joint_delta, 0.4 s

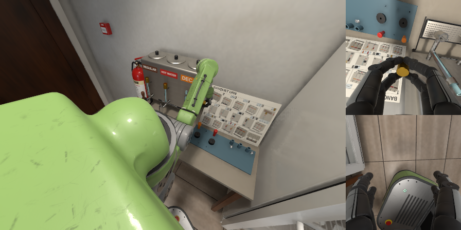R joints 0 -33 45 28 154 49 -31, 224 -234 436, -3 -15 -99, -89 -45 9, 126, tips 18 -74 147, 18 74 147, -18 74 147, -18 -74 147. L joints 31 3 93 27 53 -136 -34, 530 457 1020, 25 12 -96, -57 82 -4, 0, tips 19 7 146, 18 -9 146, -18 -7 146, -18 7 146. Torso joints 652. Base. Head 58 46. Camera 75 70 1501, 37 59 -72, 85 -53 0

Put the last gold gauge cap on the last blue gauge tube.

R500500500500500500501500t500500500i500500500m500500500r500500500 L604704444364611420431500t499493497i500512494m500511494r500489494 B500500500
